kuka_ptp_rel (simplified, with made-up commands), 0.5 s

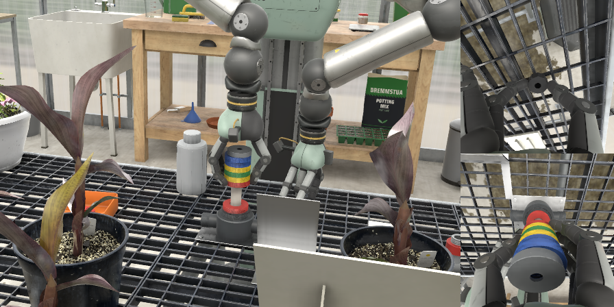R joints 95 4 -116 79 -66 10 -112, 549 -3 886, 0 0 -100, 12 -99 0, 47, tips 0 -31 145, 23 26 146, 0 34 147, -23 22 145. L joints 80 28 -121 115 -60 -23 151, 360 129 771, 0 0 -100, -93 37 0, 29, tips 0 25 145, 23 -99 132, 0 -22 147, -23 -103 129. Torso joints 774. Base. Camera 1621 217 1337, -92 -20 -34, -23 97 4

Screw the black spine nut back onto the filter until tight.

R: PTP_REL {A1 -3.52, A2 -1.20, A3 -1.94, A4 -3.11, A5 2.49, A6 -1.65, A7 -1.29}
R: GRIP(32.4)
L: PTP_REL {A1 -0.14, A2 -0.04, A3 0.12, A4 -0.22, A5 -0.03, A6 0.22, A7 0.37}
L: GRIP(10.4)
L: SET_thumb({thumb_x 0.0, thumb_y -8.3, thumb_z -3.7})
L: SET_index({index_x 0.0, index_y 9.8, index_z 8.9})
L: SET_middle({middle_x 0.0, middle_y 15.0, middle_z -7.2})
L: SET_ring({ring_x 0.0, ring_y 7.8, ring_z 6.8})
